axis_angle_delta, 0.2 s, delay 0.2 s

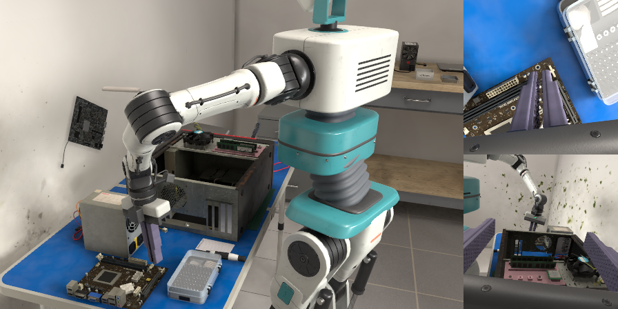R 450 -224 353, -24 97 0, 97 24 0, 128. L 265 432 43, -11 -6 -99, -98 -13 12, 6. Base. Camera -555 1032 739, 63 -68 -38, -73 -68 1

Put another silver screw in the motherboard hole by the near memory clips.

right position: 0.0 0.0 0.0
left position: 0.2 -0.5 0.0; rotation: 0.13 -0.84 0.53 0.1; gripper: 0.5
base: 0.0 0.0 0.0
